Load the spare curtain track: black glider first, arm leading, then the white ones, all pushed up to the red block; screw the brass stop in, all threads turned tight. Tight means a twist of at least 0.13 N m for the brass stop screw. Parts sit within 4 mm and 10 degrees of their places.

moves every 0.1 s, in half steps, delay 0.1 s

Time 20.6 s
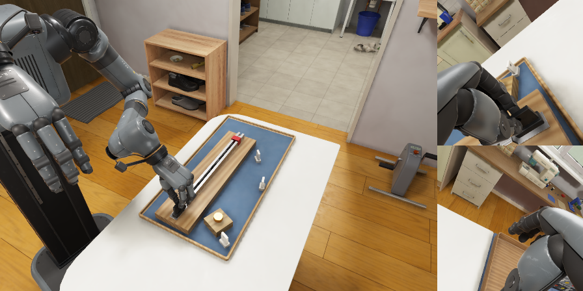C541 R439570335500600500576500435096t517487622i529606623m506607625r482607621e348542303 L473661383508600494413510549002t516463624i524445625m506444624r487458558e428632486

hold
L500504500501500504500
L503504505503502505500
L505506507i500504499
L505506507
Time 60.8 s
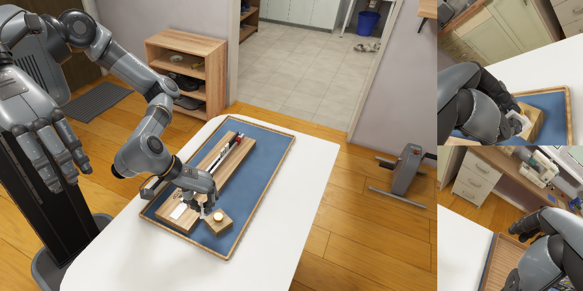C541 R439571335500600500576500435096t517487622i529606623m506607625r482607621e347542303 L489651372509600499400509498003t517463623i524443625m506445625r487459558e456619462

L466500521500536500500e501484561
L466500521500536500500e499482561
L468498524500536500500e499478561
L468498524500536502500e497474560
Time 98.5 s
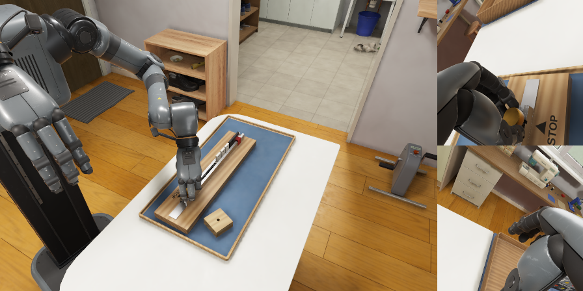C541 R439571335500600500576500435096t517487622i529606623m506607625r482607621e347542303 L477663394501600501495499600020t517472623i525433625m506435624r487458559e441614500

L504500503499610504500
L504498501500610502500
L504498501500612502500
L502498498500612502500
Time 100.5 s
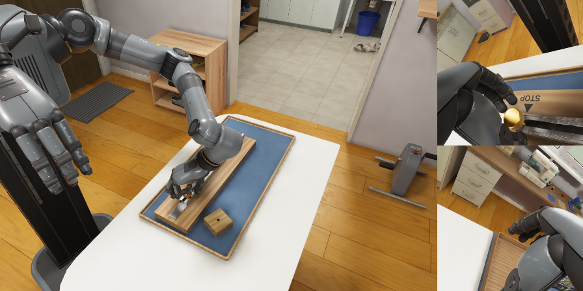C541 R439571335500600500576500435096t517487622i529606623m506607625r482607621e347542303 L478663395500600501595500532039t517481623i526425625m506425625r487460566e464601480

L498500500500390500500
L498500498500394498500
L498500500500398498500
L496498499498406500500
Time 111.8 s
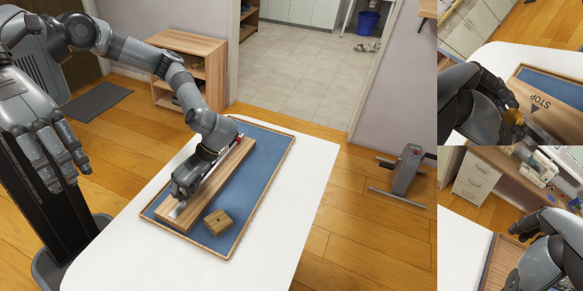C541 R439571335500600500576500435096t517487622i529606623m506607625r482607621e347542303 L478663395500600500582500557019t516471623i525435625m506436624r486457557e459608484

L502502500500522500500t503474491i499517495m500513495
L502502500500562500500t503474490i499518494m500514494
L502502500500568500500t503473490
L502502500500538500500
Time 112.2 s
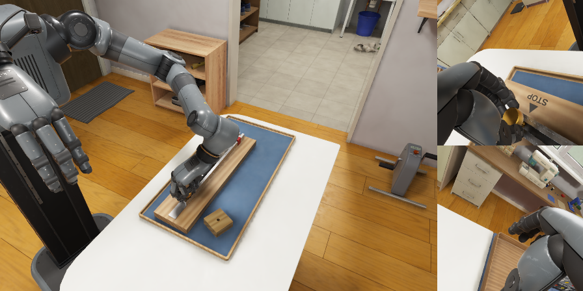C541 R439571335500600500576500435096t517487622i529606623m506607625r482607621e347542303 L478663395500600500595500532018t516470623i525435625m506436624r486457557e462607476

hold
hold
L502502500
L502502500500522500500
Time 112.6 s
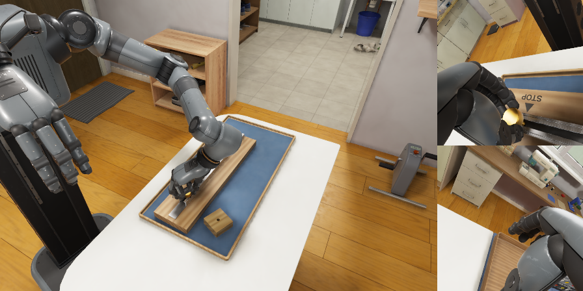C541 R439571335500600500576500435096t517487622i529606623m506607625r482607621e347542303 L478663395500600499597500523018t516470623i525435625m506436624r486457557e463607475

L500504498500564500500e522486451
L502504498500570500500e528474448
L502502498500538500500
hold
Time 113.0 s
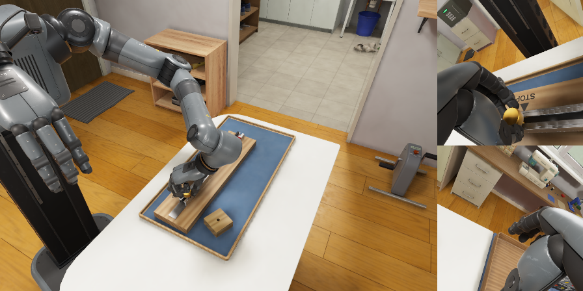C541 R439571335500600500576500435096t517487622i529606623m506607625r482607621e347542303 L478663395499600500599500489018t516470623i525435625m506437624r486457557e466604468

hold
L500504498500542500500e523464471
L501504496500578498500e536436449
L500504498500558500500
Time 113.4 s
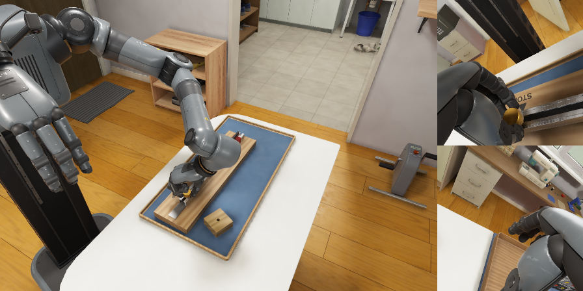C541 R439570336500600500576500435096t517487622i529606623m506607625r482607621e347542303 L478663395500600499596500473018t517471623i525435625m506437624r486457557e469601464

L500502498500522500500e508484487
hold
hold
L502504498498520500500e506484487
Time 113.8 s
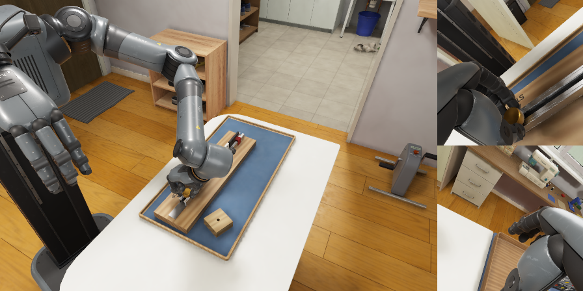C541 R439571335500600500576500435096t517487622i529606623m506607625r482607621e347543303 L478663395500600500586500449018t518470623i525435625m506437624r486457557e472594459

L500504498498536500500e511470477
L502504498500528500500
Lt498474490i498519494m500511496
hold
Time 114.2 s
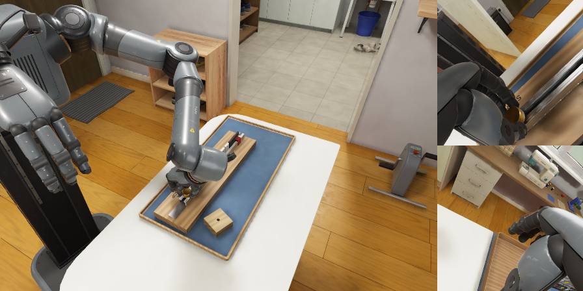C541 R439571335500600500576500435096t517487622i529606623m506607625r482607621e347542303 L478663395500600500576500435017t522470623i525434625m506438624r486457557e473591456

Lt495474490i498520493
Lt497480493i499515495m500508496
Lt498493498i500505499m500503499
Lt500501500i500499500m500499500
Li500499500m500499500
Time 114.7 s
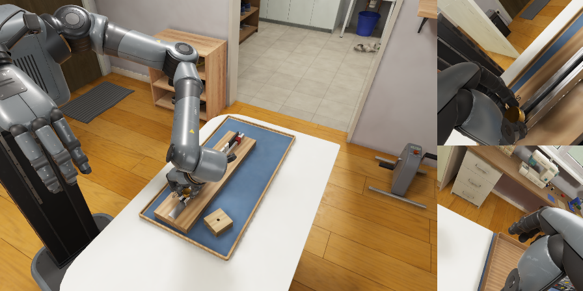C541 R439571335500600500576500435096t517487622i529606623m506607625r482607621e347542303 L478663394500600500576500435018t522470623i525432625m506438624r486457557e473591456

Lt499502500i500499500m500498500
Lt499503500i500499500m500498500
Lt499506500i500496500m500493500r500501502
Lt497509500i501492499m500487500r500501505
Lt497507500i501494499m500487500r500501505
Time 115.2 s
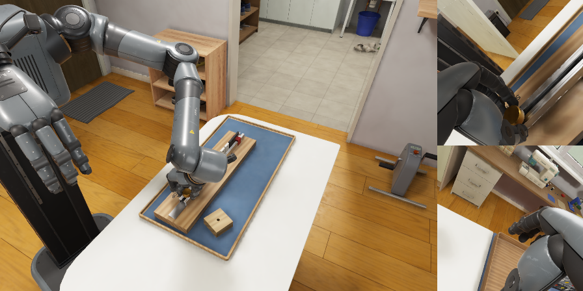C541 R439571335500600500576500435096t517487622i529606623m506607625r482607621e347542303 L478664394500600500575500434028t521475623i526428625m506432624r486458558e473591456

Lt497504500i500498499m500493500r500501505
L498500500500492500500t498502500i500501500m500500501r500501505
L498498500500454500500m500502500r500501504
L500496502500414500500m500502500r500501503e499494550
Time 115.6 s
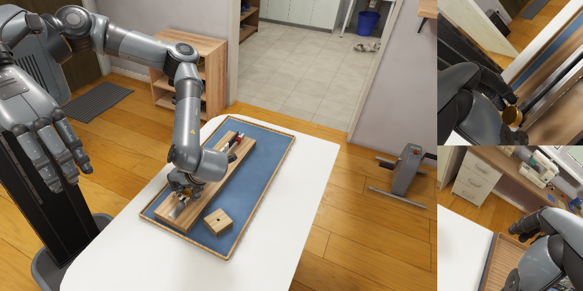C541 R439571335500600500576500435096t517487622i529606623m506607625r482607621e347542303 L478664395500600500579500439040t518481623i526425625m506424625r487459564e473591458

L501496504500394500500
L501496506500390500500t499498500i500503500m500503500
L499496506500390500500t499492500i499508500m500508500e487480589
L498496502500396500500t499498500i500503500m500503500
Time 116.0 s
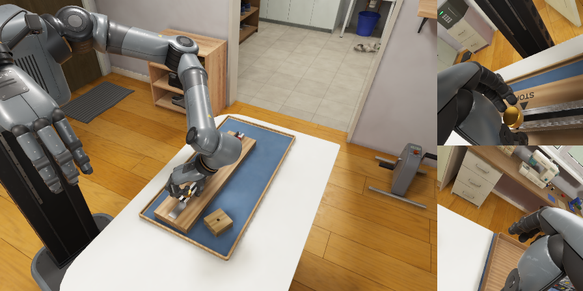C541 R440571335500600500576500435096t517487622i529606623m506607625r482607621e347542303 L479663395501600500599499512037t517480623i526426625m506426625r487460566e471588475

L498496500500434502500t500496500i500502500m500502500r500500499
L498498500500474502500t500500501i500502500m500502500r500500501
Lt500497500i500505500m500505500
Lt500496500i500505500m500505500r500500501
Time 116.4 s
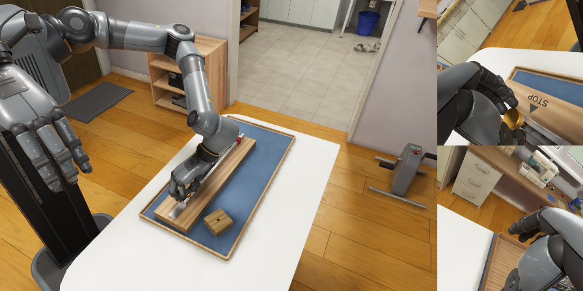C541 R439571335500600500576500435096t517487622i529606623m506607625r482607621e347542303 L478663396500600500587500549029t517476624i526431625m506431625r487460566e470586481

Lt500495500i500502500m500505500
Lt500496500i500500499m500503500
Lt500501500i500502500m500501500
Lt501492498i499506499m500504498r500500499
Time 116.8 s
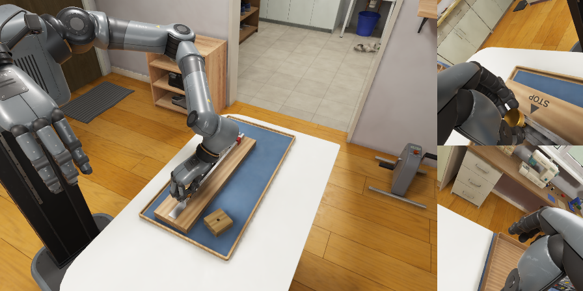C541 R439571335500600500576500435096t517487622i529606623m506607625r482607621e347542303 L478663395500600500587500549022t517473624i525433625m506435625r487460567e470586481

Lt502482494i499512497m500509496r500500497
Lt502480494m500510496
L500500502500510500500t502480494i499512497r500500497
L500502500500538500500m500510496r500500497
L500502500500550500500t502479493i499513496m500511496r500500497
L500502502500532500500t502476491i499515495m500511495r500500497
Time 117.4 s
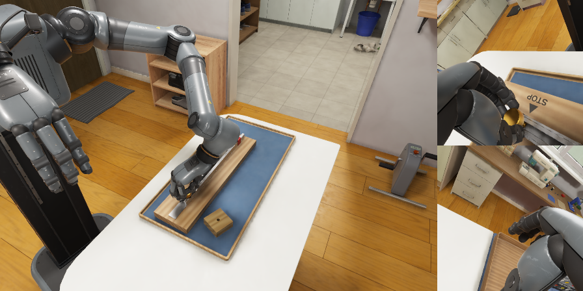C541 R439571335500600500576500435096t517487622i529606623m506607625r482607621e347542303 L478663395500600500592500538019t518471623i525434625m506437624r487460563e470587478

Lt500474490i499516494m500511495r500500497
L499502504
Lr500499497
L499502504500506500500t499471488i499518494m500512494
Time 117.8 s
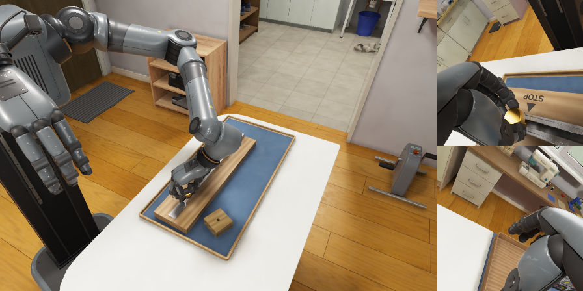C541 R439571335500600500576500435096t517487622i529606623m506607625r482607621e347542303 L478663395500600500597500525018t520470623i525434625m506438624r487460559e471588475

L500504502500518500500t498470488i498519494m500513494
L500504502500524500500r500499499
hold
hold
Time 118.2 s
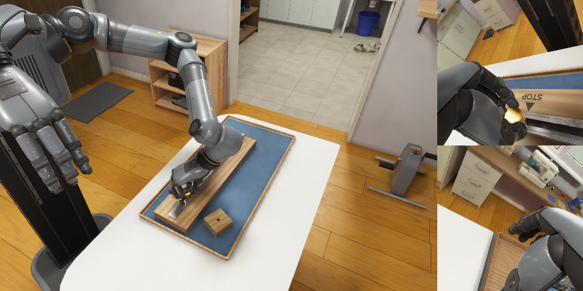C541 R439571335500600500576500435096t517487622i529606623m506607625r482607621e347542303 L478663395500600499599500516017t521470623i525434625m506438624r487459557e471589473

Lt498475490i499517494m500511495r500499500
Lt498489497i499507498m500504498
Lt500501500i500499500m500499500r500501500
Li500499500r500501500
Lt499502500i500499500m500498500
Lt499502500i500498500m500497500
Lt499504500i500496500m500494500r500500501
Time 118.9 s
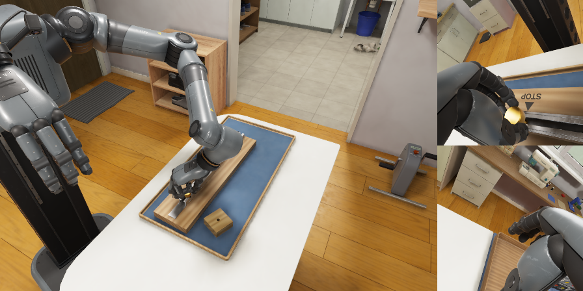C541 R439571335500600500576500435096t517487622i529606623m506607625r482607621e347542303 L478663395500600499599500514022t522473623i526431625m506437623r487458557e472589473

Lt497508500i501493500m500488501r500501505
Lt496507501i500496500m500488501r500502506
Li500499500m500494501r500501506
Lt497502500m500499500r500500505
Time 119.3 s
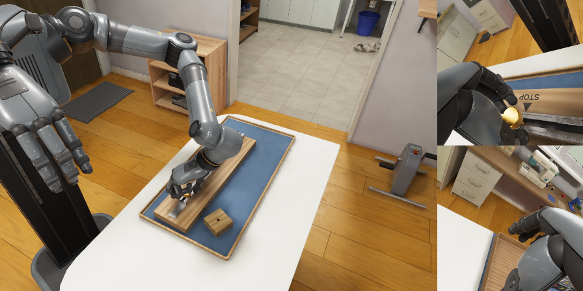C541 R439571335500600500576500435096t517487622i529606623m506607625r482607621e347542303 L478664396500600500599500514038t519480624i526425625m506425624r487460563e471589473

L500490500t498505500i500496500m500497500
L500480500500496500500r500500502e503484507
L500472500500484500500r500500501
L500470500500472500500r500500501
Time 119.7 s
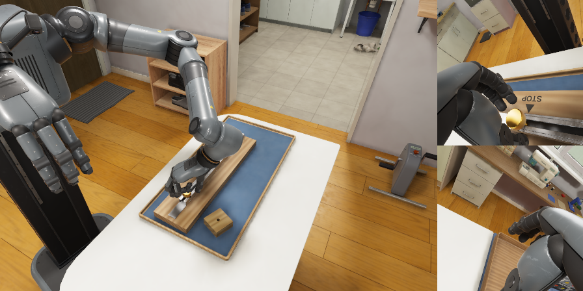C541 R439571335500600500576500435096t517487622i529606623m506607625r482607621e347542303 L478660395500600500598500519046t517484624i526422625m506422625r487460566e472587474

L500468502502464500500
L500464500502462500500
L500458500500462500500
L500454500500462500500
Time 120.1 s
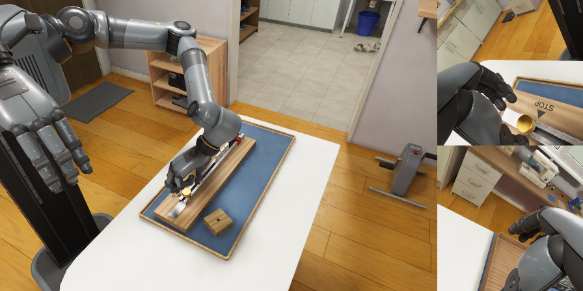C541 R439571335500600500576500435096t517487622i529606623m506607625r482607621e347542303 L478652395500600500589500545046t517485624i526422625m506422625r487460567e471581482

L500454500500466500500
L500458500500470500500
L500472502500480500500
hold
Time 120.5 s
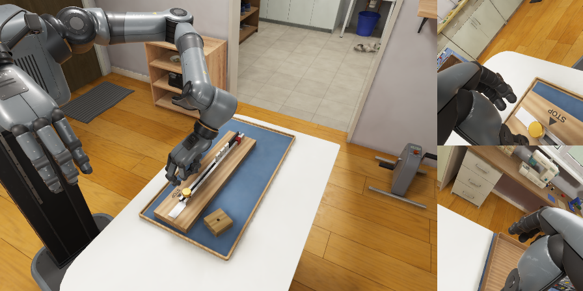C541 R439571335500600500576500435096t517487622i529606623m506607625r482607621e347542303 L478644396500600500577500563046t517485624i526422625m506422625r487460567e469575488

hold
hold
hold
hold
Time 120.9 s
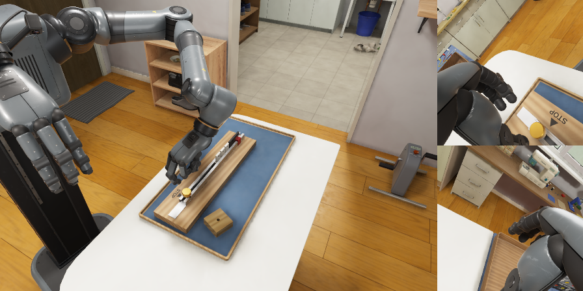C541 R439571335500600500576500435096t517487622i529606623m506607625r482607621e347542303 L478644396500600500577500563046t517485624i526422625m506422625r487460567e469575488

hold
hold
hold
hold
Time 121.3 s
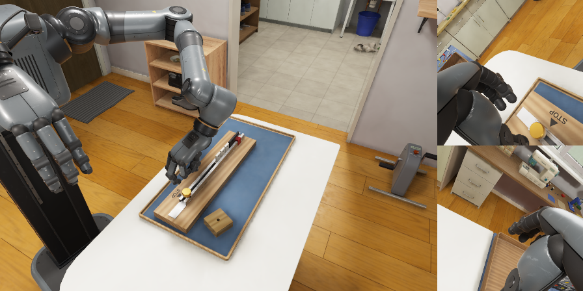C541 R439571335500600500576500435096t517487622i529606623m506607625r482607621e347542303 L478644396500600500577500563046t517485624i526422625m506422625r487460567e469575488

hold
hold
hold
hold
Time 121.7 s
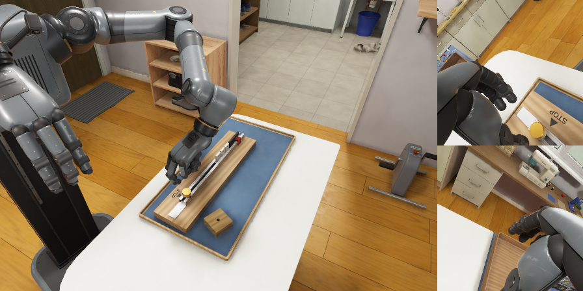C541 R439571335500600500576500435096t517487622i529606623m506607625r482607621e347542303 L478644396500600500577500563046t517485624i526422625m506422625r487460567e469575488

done
